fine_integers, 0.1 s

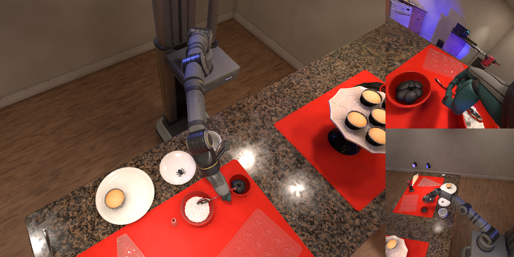R 662 -299 55, 17 19 -97, 96 -26 12, 0, tips 15 34 88, 16 43 91, 5 36 55. Camera 786 -526 821, -44 30 -85, 55 84 2
66210,-29900,5523,-24255,-18840,-3935,0,1484,3372,8786,1619,4311,9144,525,3642,5494

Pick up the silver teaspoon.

65785,-29324,8183,-24416,-19144,-4187,0,1722,4741,7920,2036,2616,7628,525,3692,5335
